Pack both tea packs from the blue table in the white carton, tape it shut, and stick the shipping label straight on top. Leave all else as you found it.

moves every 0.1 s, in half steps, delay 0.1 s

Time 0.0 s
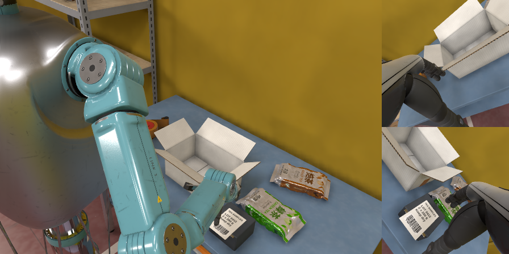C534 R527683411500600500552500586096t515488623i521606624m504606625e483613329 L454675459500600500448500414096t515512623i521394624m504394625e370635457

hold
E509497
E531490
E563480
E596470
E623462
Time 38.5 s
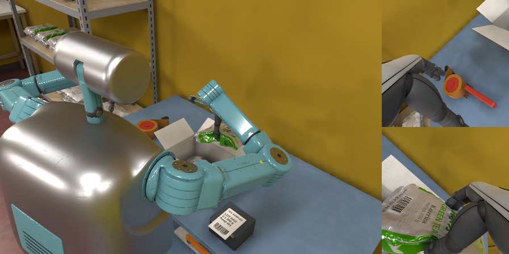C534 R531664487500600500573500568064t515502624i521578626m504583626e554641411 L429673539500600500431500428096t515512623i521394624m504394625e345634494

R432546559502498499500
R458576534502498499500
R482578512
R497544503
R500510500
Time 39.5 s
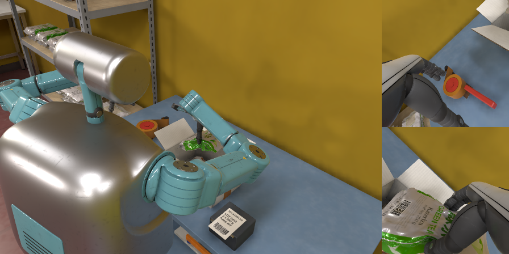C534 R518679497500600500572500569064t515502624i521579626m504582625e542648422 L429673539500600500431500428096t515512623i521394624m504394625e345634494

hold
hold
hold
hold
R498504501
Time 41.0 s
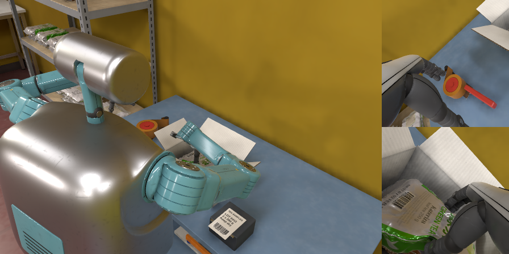C534 R517712498500600500572500569064t515502624i521579626m504582626e537660418 L429673539500600500431500428096t515512623i521394624m504394625e345634494

R506528492
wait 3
R502504499
Rt500501500i500502500m500503500
Rt500493500i500514501m499513501
Rt500487499i500524499m499522500
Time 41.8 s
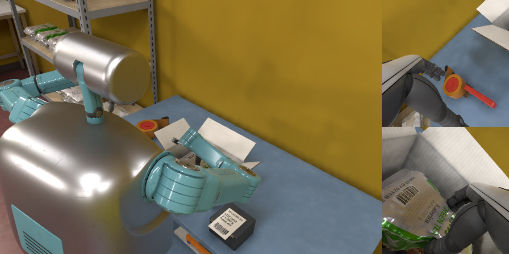C534 R518716497500600501572499569064t515502624i521580626m505582625e537663416 L429673539500600500431500428096t515512623i521394624m504394625e345634494

Rt500487498m500521499
Ri500513497m500513499
Rt500497499
Rt500499500
hold
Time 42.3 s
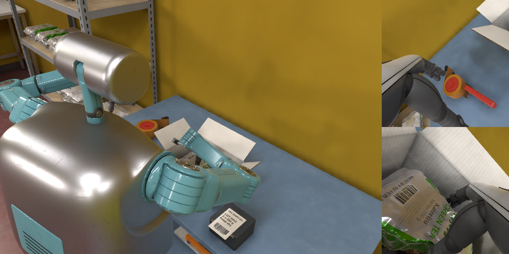C534 R519717497500600500572500569096t515487622i521605624m504607625e537663416 L429673539500600500431500428096t515512623i521394624m504394625e345634494

R500478500
R500450500
R500420500
R500402500e520458515
R500392500e520450518
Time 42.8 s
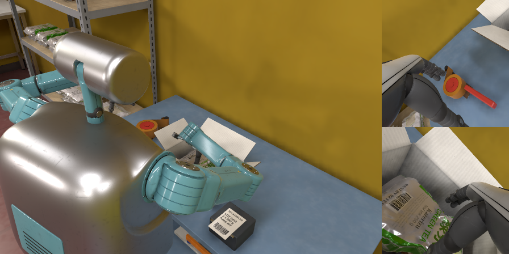C534 R519708497500600500572500569096t515487623i521606624m504607625e539660416 L429673539500600500431500428096t515512623i521394624m504394625e345634494

R500390500e514450520
R500390500e509452521
R500392500e508450522
R500422500
R498464501
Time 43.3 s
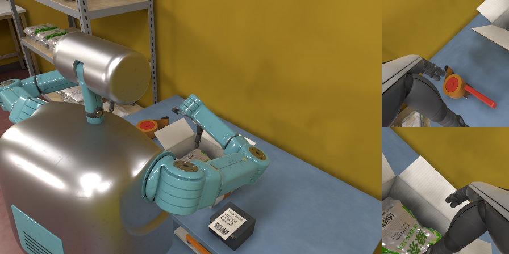C534 R519679497500600501572500569096t515487623i521606624m504607625e543647421 L429673539500600500431500428096t515512623i521394624m504394625e345634494

hold
hold
hold
hold
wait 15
R512498490507486499500t500499499i500501499m500501499 L508504501500514497500t500496501i500504501m500504500
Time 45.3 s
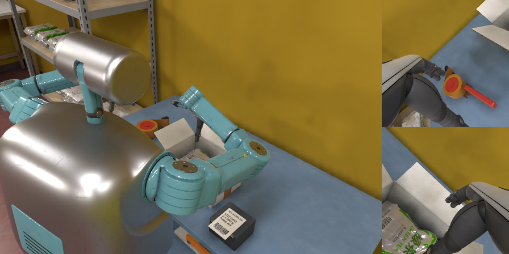C534 R518675497500600500572500569096t515487623i521606624m504607625e543645422 L429673539500600500431500428096t515512623i521394624m504394625e345634494

R524498482516472500500t500493496i500507496m500507496 L518508500501526492500t500490501i500510501m500510500
R531498477518466500500t500489494i500513492m500512492 L524508498501532489500t500490501i500512501m500512500
R531496477518466500500t501484491i500517489m500516489 L523508499502532490500t500488500i500512500m500512500
R528498477518466500500t498486491i500514490m500513490 L521510501502532490500t500488500i500511500m500512500
R528498477518466500500t499492494m500509494 L521512501500534490500t500495500i500502500m500502500
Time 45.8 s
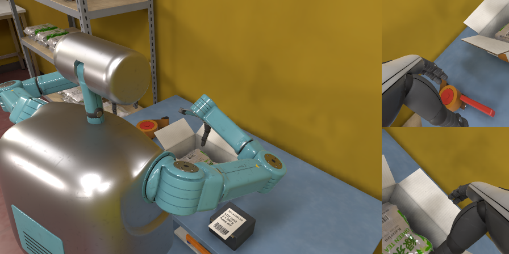C534 R524674493499599512556490582096t515476617i521618617m504618618e552648409 L433674539506600500418506444079t515500624i521408626m504406625e345635494

R531498477518466500500t500496496m500504497 L521510501500534490500t500481500i500511500m500507500
R532498479518466500500 L523510502501532492500t500497500i500503500m500504500
R531498477518466500500 L523510502502532490500t500487499i500508499m500506499
R529498479518466500500e526486422 L523510499502532490500t500505500i500498500m500501500
R529500479518466500500 L523510499501532492500t500505500
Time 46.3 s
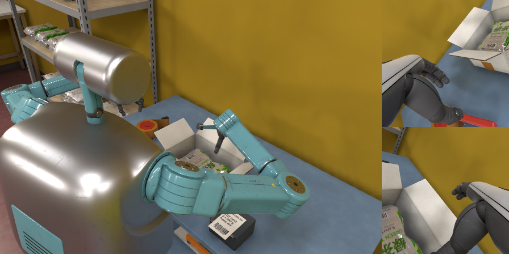C534 R531673488494596527528475593096t515467610i521626610m504627611e561649389 L439677540515599498406513470054t515486625i521418625m504416625e349640496

R530498480518464500500 L521510501501534492500
R532500479518464500500 L523510502500534490500
R530498480518466500500 L523512502500532490500
R529498479518468500500 L521510503501530492500
R529498481517468502500 L520510502502530493500
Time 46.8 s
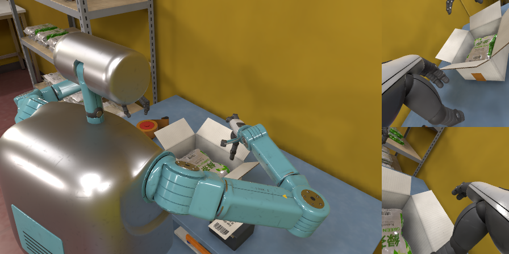C534 R539673483484591539498460592096t515467610i521626610m504627611e566643372 L445680539522597492402522499060t515490625i521416626m504416625e358647499

R532498482517468502500e498506478 L521510501501530492500
R530498483518468500500e490534485 L521510501501530492500
R529500481518466500500e485546494 L523510502501532492500
R529498481520466499500 L523510502501532492500
R530496480520464499500 L524510501502532490500
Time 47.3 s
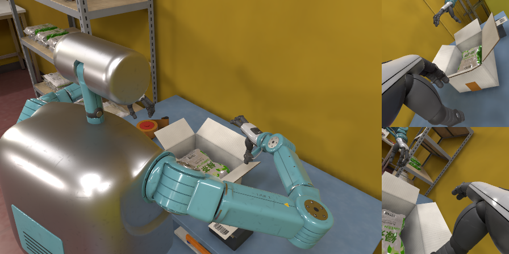C534 R546672478471584546474447580096t515467610i521626610m504627611e565646367 L451682540527595487408529526060t515491625i521416626m504416625e370651503

R529498481520464499500 L524512501502532490500
R529498481518464500500 L524510501501532492500
R529500481518466500500 L523510502501532492500
R523498487513476500500 L517508502501524494500
hold
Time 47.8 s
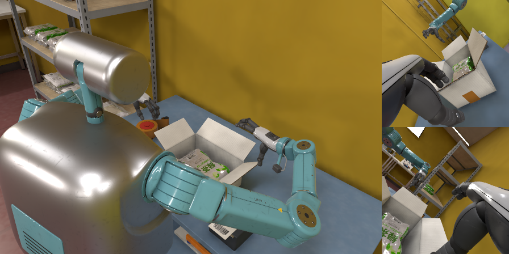C534 R553671473456575549452434558096t515467610i521626610m504627611e562654373 L457685540530593479422537551060t515491625i521416626m504416625e388651507

R500500500502498499500
R497500500
hold
R500512500 L500510500
R500544500 L500542500
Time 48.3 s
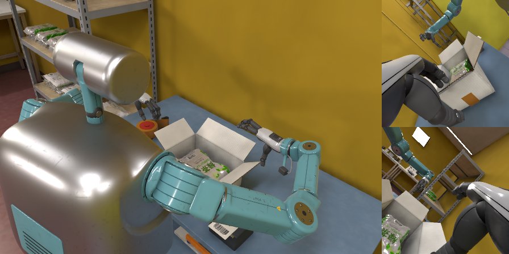C534 R554671473454574549449432553096t515467610i521626610m504627611e561654375 L458685540530593478425537555060t515491625i521416626m504416625e391650507

R500574500 L500574500
R501590502 L500590500
R495578507e485522520 L506578495
R481538521499500498500e492510519 L519538479
R470496533 L530496467
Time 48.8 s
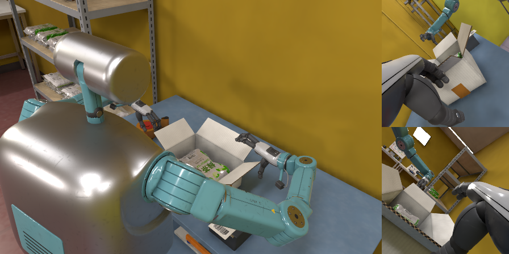C534 R554688473453574549449432553096t515467610i521626610m504627611e557660378 L458702539530593477425538555060t515491625i521416626m504416625e397654505

R464470535 L532470463e468510495
R467458532499500498500 L530458467
R468458534495500497500 L532454466501500502500
R464464538492500494500 L533456468503500503500
R456470547488500489500 L535462464505500506500
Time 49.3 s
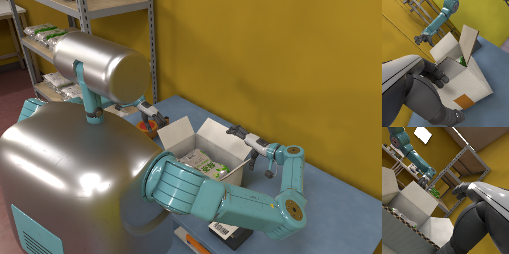C534 R546682482455576547448435555096t515466609i521626610m504627611e558659382 L466695531529593478425536555059t515491625i521416626m504417625e391656504

R448482553484500484500 L538470458506500508500m500498500
R446498555481500480500 L541478456508500509500
R450514552477500478500t500501500e499466558 L544488456509500511500
R453526549477500478500e493468563 L546500455510502515500
R457536546478500477500e484474562 L544510456510502515500m500497500
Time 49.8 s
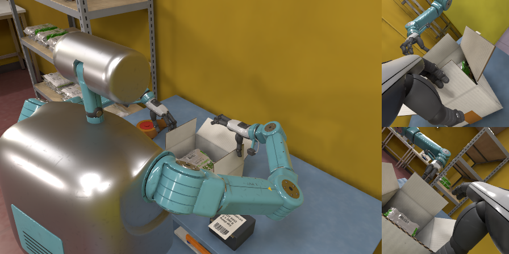C534 R534680494467588534439452564096t515466609i521626610m504627611e558652394 L476689521522596485422526557059t515491625i521416626m504417625e392656504

R463546541477500475500t500502501 L535520464511500514500
R470554533475500476500 L527526473511500514500
R473560527475500476500 L521532478510500515500i500497500m500501500
R479568522475500476500t500502502 L519536482510500515500m500501500
R486578517478502477500 L513540487511500514500
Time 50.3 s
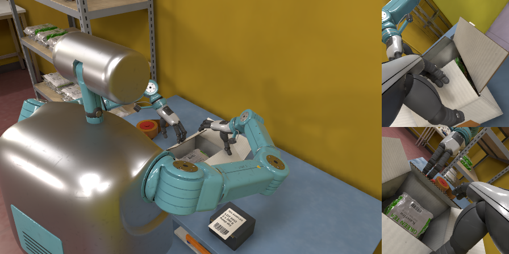C534 R525692503486598514432481571096t515466608i521626610m504627611e552647411 L484693512508599494420510559060t515491625i521417626m504414625e398656504

R490574510482502481500t500503502 L508524494510500512500i500498500
R495546504490500490500t500502502 L503474497
R500520500t500502502 L498426491e494466518
R502508499500500500500 L487414469503500497500i500501500
L476434442505500496500
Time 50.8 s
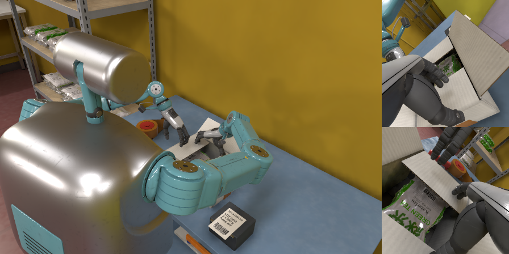C534 R524705505500600500431500572096t515467610i521627610m504628610e544647420 L486691510500600500420500559061t515491625i521415626m504415625e401653506

Rm500499502 L466464421505500493500
R502506499500500500500m500498502 L461488408506500492500
L458500402506500492500
L458502402506500492500
L460502401506502492500
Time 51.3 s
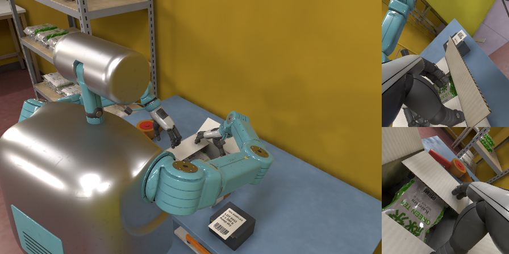C534 R524705505500600500431500573096t515467610i521627610m504628611e544647420 L477682490506600507419501559061t515491625i521416626m504415625e388653506

Rt500502501 L462508407505502493500
Rm500498501 L468532423505500493500
L477560444
Rm500497501 L489584470
L502584496500502500500
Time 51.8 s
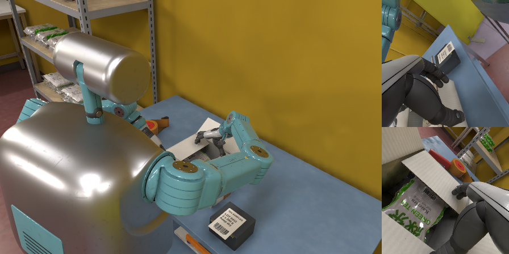C534 R524705505500600500431500573096t515467610i521627610m504628611e544647420 L468688469512599512419503559061t515491625i521416626m504415625e379659501

L521548522
Rm500497502 L536502535
L541470537
L536458535
L535454533
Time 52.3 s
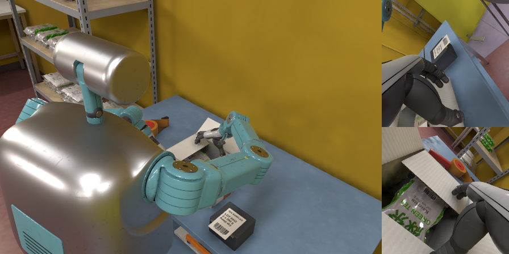C534 R524705505500600500431500573096t515467610i521627610m504628611e544647420 L474697473512599512420503560061t515491625i521416626m504415625e382662500

Rt500501501 L538458536
Rm500496502 L540464539
L543470542m499500500
L546484543
L547498544
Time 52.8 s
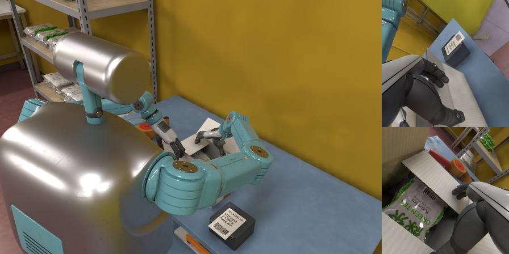C534 R524705505500600500431500573096t515467609i521627610m504627611e544647420 L483687482512599512420503560060t515491625i521416626m505416625e392658504

L547512544
L543526542
L538540536
Rm500496502 L531550531
L523560525m498499501
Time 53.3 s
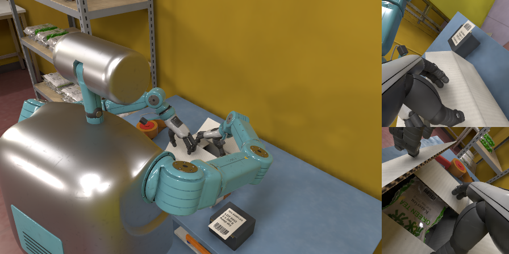C534 R524705505500600500431500573096t515467609i521627610m504627611e544647420 L495690493513599512420503560060t515491625i521416626m505417625e402657503

L517560517m498498501
L509540511
hold
Lm501500500
Lt497499500
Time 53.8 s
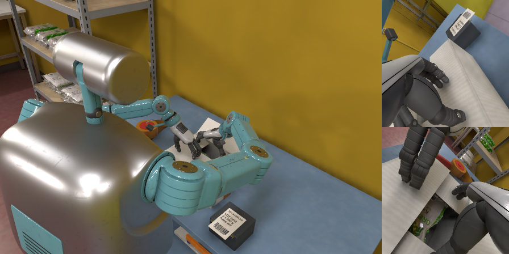C534 R524705505500600500431500573096t515467609i521627610m504627611e544647420 L499699496512598512420503560061t517491624i521416626m503415626e405660501

R502504499t500502502i500498502
R504474502500508500500t500508506i500492506m500492506e515480493
R508432504500522500500t500511508i500487509m500488509 Lt496499500
R514406507500532503500t501511507i500486509m500488509
R516406507500534503500i500488508m500488508
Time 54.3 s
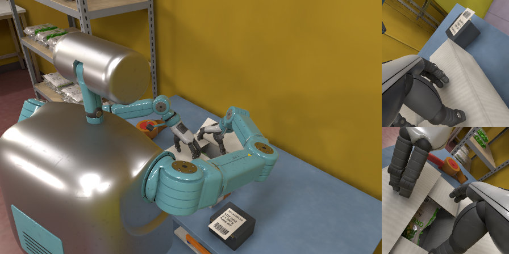C534 R525696506501600500439500579096t515475616i521617617m504618618e547643418 L499699496512599512420502559061t517491624i521416626m504415626e405660501

R523430509500536500500t500504502i500489506m500488506 L498510501t496499500
R532460507500536500500t500503502i500494503m500494503 Lt496499500
R538482505500538500500t500505503i500496502m500496501 Lt495499500
R541492505501538502500t500507504m500498500e514482489
R541496505500536500500
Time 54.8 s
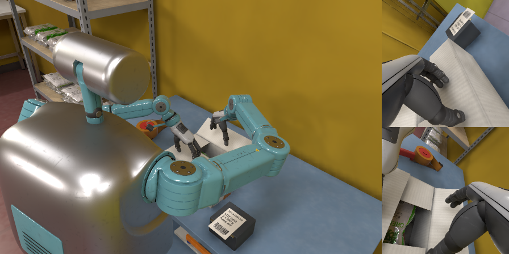C534 R532683507500600500468500595096t515483621i521605624m504606625e553635415 L499699496512599512420502559061t516491625i521416626m504415626e405660501

R541498505500536500500t500505502
R541498505500538500500t500511503i500494502m500496501 Li501500500
R541498505500538500500t500499500i500501500m500500501
R541498505500538500500t500501500m500499500 Lt497499499i501500499
R541498505500536500500t500497499m500502499
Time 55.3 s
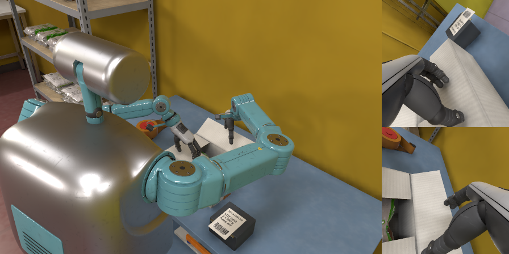C534 R542682508500600500501500600096t515491624i521600626m504603626e555632413 L499699496512598512420502559061t515491625i521416625m504415626e405660501

R542498504500536500500i500503499
R541498505500536500500m500501500
R535516505500534500500
R529540504500526500500 Lt498499501i500500501
R518568503500516500500e491524508 Li499500501
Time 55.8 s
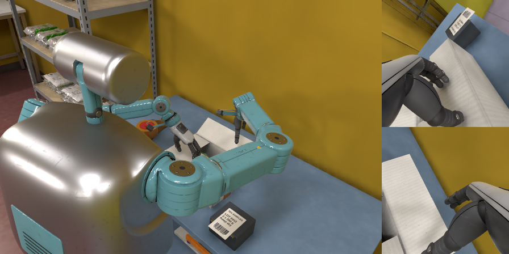C534 R552684509500600500532500595096t515490623i521602625m504604625e554631413 L498699496512598512420502559061t514491624i522416625m504415626e405660501

R507586502
R488564489
R473518473 Lt499499500
R465476464
R461466462i501500500
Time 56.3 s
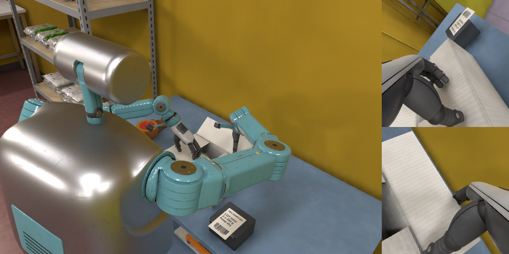C534 R551695506500600501537499593096t515490623i520605624m504604625e554637412 L499699496512599513420502559061t515491625i521416625m504415626e405660501

R459466463497500500500 L497508500499500498500
R459466463i502497501 Lt499499500
R457470460
R456474459e513482481 L500508500
R456482459
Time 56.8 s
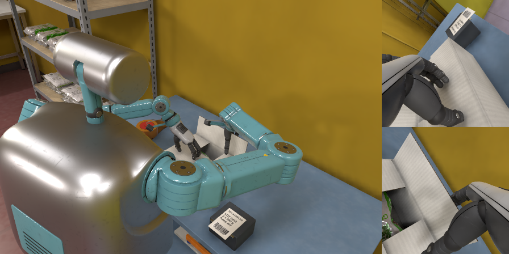C534 R541686496500600501537499593096t515490623i521602625m504604625e559633406 L498699497512598513419502559060t514490624i521416625m504415626e405660501

R454494457
R454510457
R457522460i500502499 Lt499499500
R462536467i500503499 Lt500499500
R470548473
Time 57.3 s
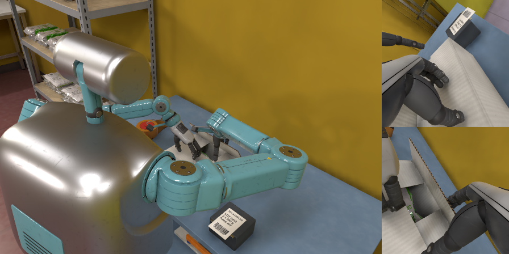C534 R529687486500600501537499593096t515490623i521603625m504604625e561634402 L499699497512598513419502559061t515491624i521416625m504415626e405660501

R480560482
R492568494e494526499
R499536498i501498501 L499490498
R503488500 L497466500e496482511
R508450494 L494442505e494470518
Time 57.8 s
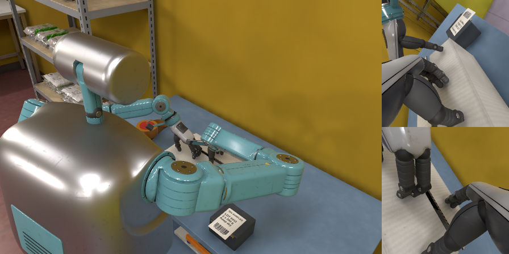C534 R526697483501600501537498593096t515490623i521605625m504606625e560639401 L498697496512598512420503559060t515490624i521416625m504415625e405660501

R514432486 L486430511t501500500
R520424481i501497501 L481424518
R522420479 L478422521t500501500
R516442484i500499500 L484444516
R508474494 L492474506
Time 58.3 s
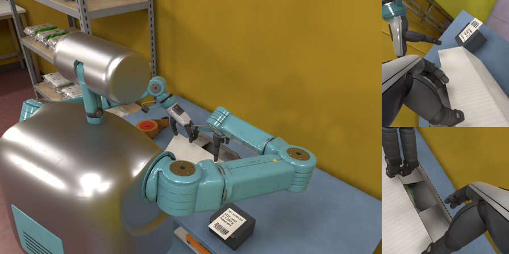C534 R530679479500600501537499593096t515490623i522603625m504604625e564631396 L495679500513598512420503559060t515490624i521416625m504415625e403651506

Ri499501500 L498496501
hold
R500500500
L500500500 B500501500
B501507497
B503516491
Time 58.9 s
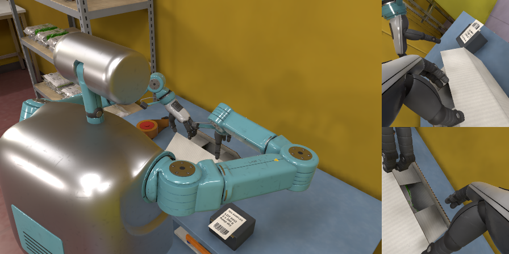C534 R530677478500600500537500593096t515490623i521604625m504604625e564629395 L494677501512598512420503559061t515491624i521416625m504415625e402650507

B504527485
B505537480
B507546475
B509553471
B510559468
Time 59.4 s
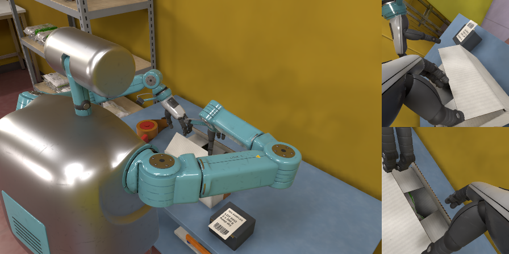C534 R524677483500600500542500591096t515490623i521604625m504604625e552629398 L489677508513598511423503564061t515491624i521416625m504415625e398650520

B511563466
B511565465
B511565464
B511564464
B511562466
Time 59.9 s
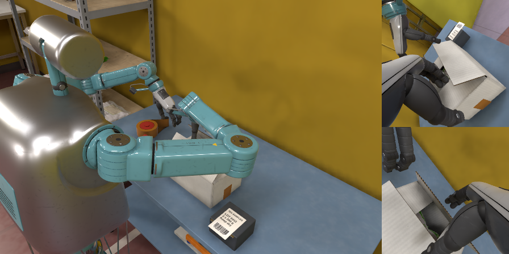C534 R510677496500600500554500584096t515490623i521604625m504604625e528629408 L479677525515598509432503574061t515491624i521416625m504415625e390650548

B510558469
B508552472
B507545475
B506536480
B504527485
